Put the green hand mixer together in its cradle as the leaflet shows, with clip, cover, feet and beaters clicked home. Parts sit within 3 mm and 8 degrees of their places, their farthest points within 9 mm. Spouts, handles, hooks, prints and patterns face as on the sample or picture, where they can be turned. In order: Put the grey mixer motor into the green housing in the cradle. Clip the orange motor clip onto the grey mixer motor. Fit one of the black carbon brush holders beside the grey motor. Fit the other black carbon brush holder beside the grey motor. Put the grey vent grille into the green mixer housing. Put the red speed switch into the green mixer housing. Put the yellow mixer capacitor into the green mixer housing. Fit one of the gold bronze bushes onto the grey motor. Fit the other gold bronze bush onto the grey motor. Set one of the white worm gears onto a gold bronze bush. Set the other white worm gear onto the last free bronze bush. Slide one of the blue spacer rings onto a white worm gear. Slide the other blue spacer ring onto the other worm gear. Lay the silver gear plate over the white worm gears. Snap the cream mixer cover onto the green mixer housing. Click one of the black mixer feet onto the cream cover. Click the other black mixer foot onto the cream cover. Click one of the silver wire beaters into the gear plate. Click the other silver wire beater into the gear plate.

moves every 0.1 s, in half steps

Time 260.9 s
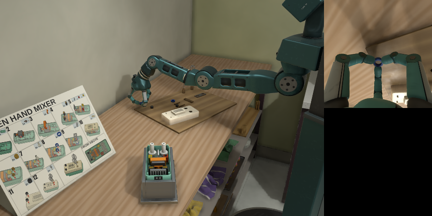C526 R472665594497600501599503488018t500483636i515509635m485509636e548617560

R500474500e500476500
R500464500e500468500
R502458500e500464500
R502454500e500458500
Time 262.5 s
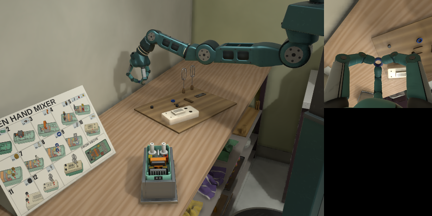C526 R472635594497600500599503488018t500483636i515509636m485509636e548588560

R500464500e502464500
R500460500i497497498m503497498e502460500
R502456500i497497498m503497498e500460500
R502458500i497497497m503497498e500460500
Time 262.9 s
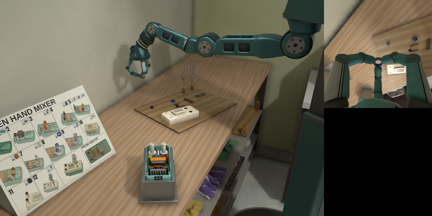C526 R472626594497600501599503488018t500483636i515509636m485509636e548580560

R500458500e500458500
R500462500i497497498m503497498e500460500
R500462500i497497498m503497498e500462500
R500468500e500464500
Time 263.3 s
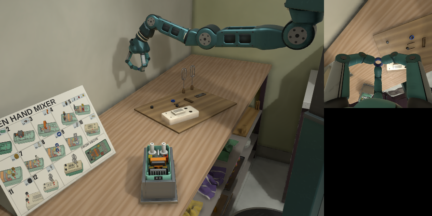C526 R472618594497600501599503488018t500483636i515509636m485509636e548571560

R500476500e500470500
R500488500i497497498m503497498e502482500
Ri497497498m503497498
Ri497497498m503497498
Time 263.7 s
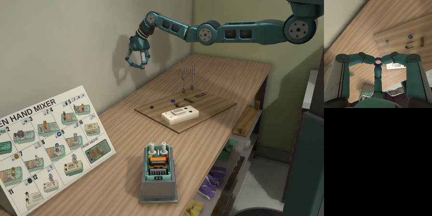C526 R472616594497600501599503488018t500483636i515509636m485509636e549567560

Ri497497498m503497498
Ri497497498m503497498
Ri497497498m503497498
R500492500i497497498m503497498
R500486500i497497498m503497498
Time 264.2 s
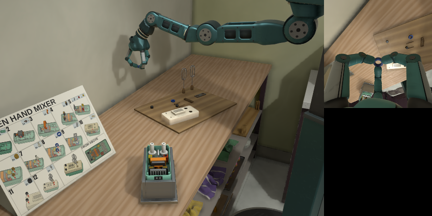C526 R472616594497600501599503488018t500483636i515509636m485509636e548567560

R500480496i497497498m503497498
R499478490500498500500i497497498m503497498
R497482458498490500500i497497498m503497498
R499490418498482500500i497497498m503497498
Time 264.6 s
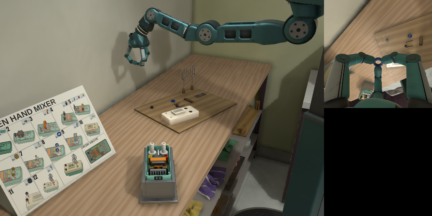C526 R472611591497600500599503490018t500483636i515509636m485509636e548568558

R507498389498478500500i497497498m503497498
R519500385498476500500i497496498m503497498
R529504388500476500500i497496498m503497498
R537506391500476498500i497496498m503497498
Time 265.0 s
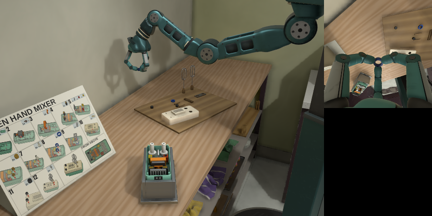C526 R475611568496600499600504507018t500483636i515509636m485509636e549586548

R543508393500476498500i497496498m503497498
R543510395498476498500i497496498m503497498
R541512393498474498500i497496498m503497498
R539514391500472498500i497496498m503497498
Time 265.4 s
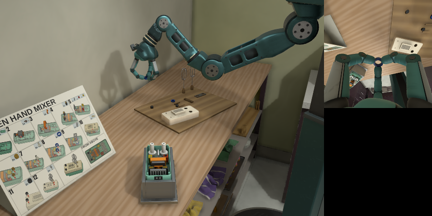C526 R484613546497600499597503524018t500483636i515509636m485509636e552598538

R537516391500470498500i497496498m503497498
R533516392498470498500i497496498m503497498
R531518392498470498500i497496498m503497498
R531520392500468498500i497496497m503497497
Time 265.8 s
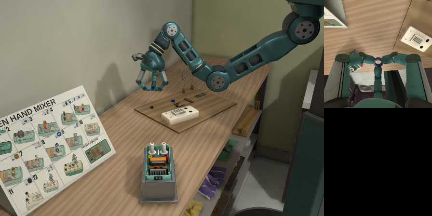C526 R491617523498600498590503544018t500483636i515509636m485509636e555606526

R531522392500466500500i497496497m503497497
R527524392498466500500i497496497m503497498
R523528392498466500500i497496498m503497498
R519528393498466500500i497496498m502497498
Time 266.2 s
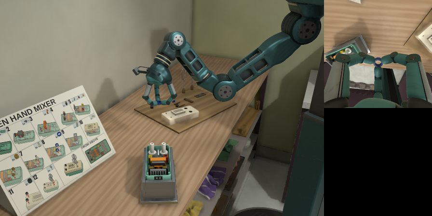C526 R497622500498600498576503565018t500483636i515509636m485509635e559611515

R515530391498464500500i497496498m503497498
R511532391498464500500i497496498m503497498
R509538393498466500500i497496498m502497498
R509540397498470500500i497496497m502497498
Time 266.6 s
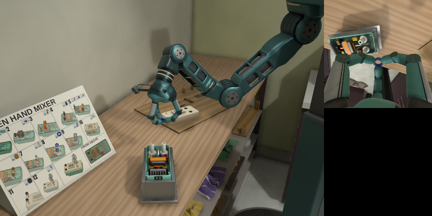C526 R499629478499600497557503582018t500483636i515509636m485509635e561612505

R509540425498478500500i497496497m502497498
R506540462498488502500i497496497m502497498
R501536490i498496498m502497498
R500530500i498496498m502497498
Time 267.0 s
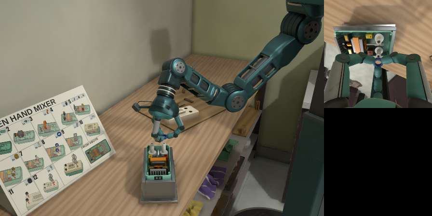C526 R500637467498600496548504588018t500483636i515509635m485509635e564614501

R500520502i498496498m502497499
Ri498496498m502497499
R500500500500500500500i498496498m502497499
Ri498496498m503496498
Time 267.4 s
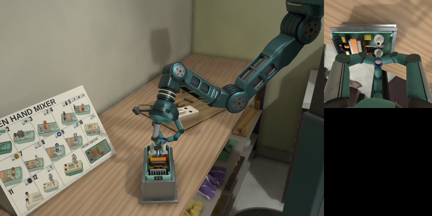C526 R500640467498600496548504588018t500483636i515509636m485509636e565615502

Ri498496498m503496498
Ri498496498m502496498
R500502500i498496498m502496498
R500508500500500502500i498496498m502496498
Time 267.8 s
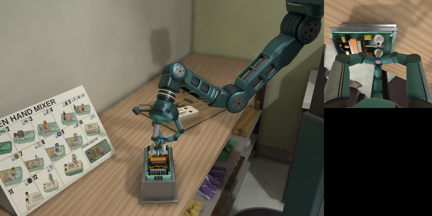C526 R500640467498600496548504588018t500483636i515509636m485509635e565615502

R500514500i498496498m502496498
R500516500i498496498m502496498
R500514500i498496498m502496498
R500510500i498496498m502496498
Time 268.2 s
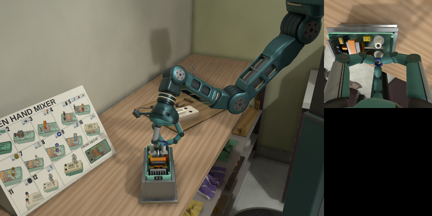C526 R500643467498600496548505588018t500483636i515509636m485509635e566616502

Ri498496498m502496498
Ri498496498m502496498
Ri498496498m502496498
R500502500i498496498m502496498
R500508500i498496498m502496498
R500518500i498496498m502496498
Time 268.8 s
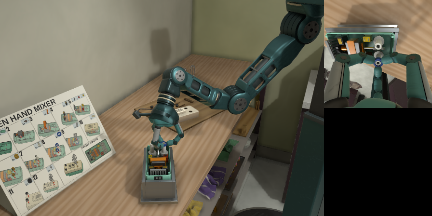C526 R500644467498600496548505588018t500483636i515509636m485509635e567617502

R500522500i498496498m502496498
R500522500i498496498m502496498
R500522500i498496498m502496498
R500520500i498498499m501498499
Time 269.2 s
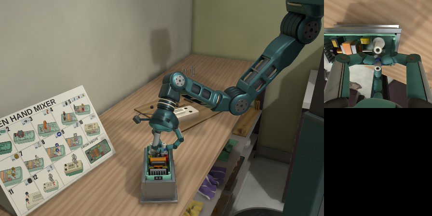C526 R500649467498600496548505588018t500483636i515509636m485509635e568618502

Rt500501500i500499500m500499500
Rt500499500i501500500m499500500
Rt500498500i501501500m499501500
Rt500497500i502501500m498501500
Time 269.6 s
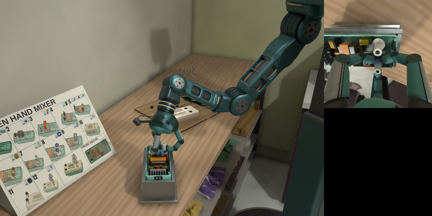C526 R500650467498600496548505588021t500482636i516510636m484509636e569618502

Rt500497500m498501500
hold
hold
Rt500499500i501501500
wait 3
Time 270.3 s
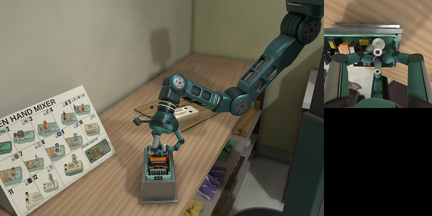C526 R500650467498600496548505588026t500478636i519511636m482510636e569618502

R500486500t500497500i503502500m497502500
R500468500
R500442500
R502432506500494500500
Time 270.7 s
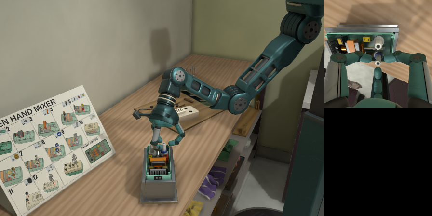C526 R500644467498600496548505588032t500476636i521512636m479512636e567617502

R510448523502472500500
R515478545506450500500
R504500556506438500500
R486510557506434502500
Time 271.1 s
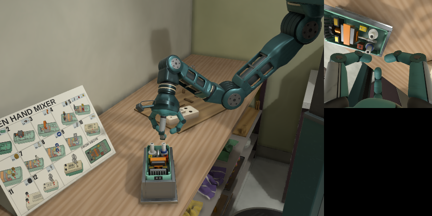C526 R502638476498600499514502599033t500476636i522513636m479512636e562613505

R459514553506438502500
R441516550506444502500
R435512548504450502500
R439510548502454502500
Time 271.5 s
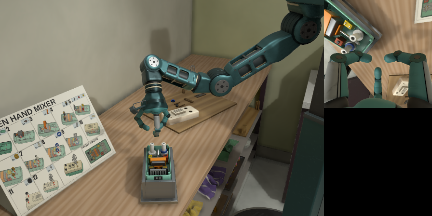C526 R490641487497600501475498597033t500476636i522513636m479512636e552602510

R449508551502456504500
R458508557500456506500
R466508564501454510500
R470510570503452516500
